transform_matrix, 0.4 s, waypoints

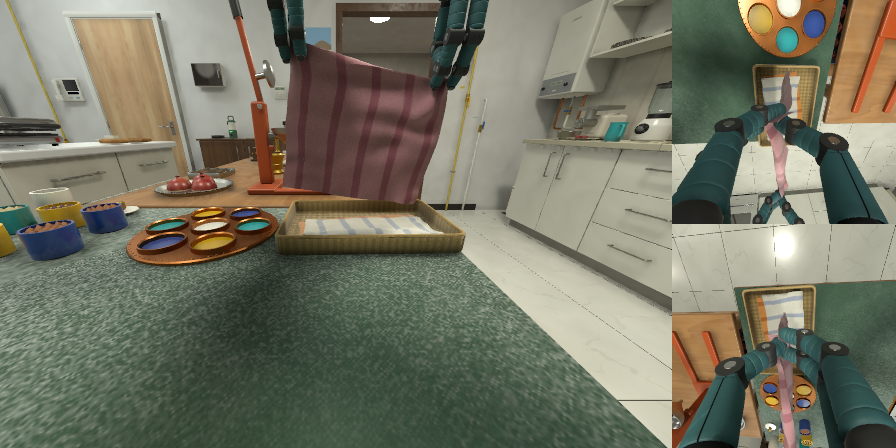R 565 -154 254, 11 0 -99, -99 -1 -11, 0, tips 0 -5 145, 12 3 146, -12 3 147. L 563 55 285, 11 0 -99, 99 0 11, 0, tips 0 -3 142, 12 -6 146, -12 -30 147. Base. Head 0 22. Camera 190 0 181, 93 0 -38, 0 -100 0
right matrix: 0.007 -0.994 0.110 0.565 -1.000 -0.007 -0.002 -0.154 0.002 -0.110 -0.994 0.254; gripper: 0.000; thumb: 0.000 -0.005 0.145; index: 0.012 0.003 0.146; middle: -0.012 0.003 0.147
left matrix: 0.002 0.994 0.110 0.563 1.000 -0.001 -0.005 0.055 -0.005 0.110 -0.994 0.285; gripper: 0.000; thumb: 0.000 -0.003 0.142; index: 0.012 -0.006 0.146; middle: -0.012 -0.030 0.147
base: 0.000 0.000 0.000
head: -0.002 0.385

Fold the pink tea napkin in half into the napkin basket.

right matrix: 0.001 -0.997 0.077 0.544 -1.000 -0.001 -0.001 -0.153 0.001 -0.077 -0.997 0.253; thumb: 0.000 0.027 0.122; index: 0.012 -0.023 0.130; middle: -0.012 -0.024 0.130
left matrix: 0.001 0.997 0.071 0.540 1.000 -0.001 -0.001 0.058 -0.001 0.071 -0.997 0.282; thumb: 0.000 -0.026 0.124; index: 0.012 0.021 0.131; middle: -0.012 -0.030 0.146
head: 0.000 0.383
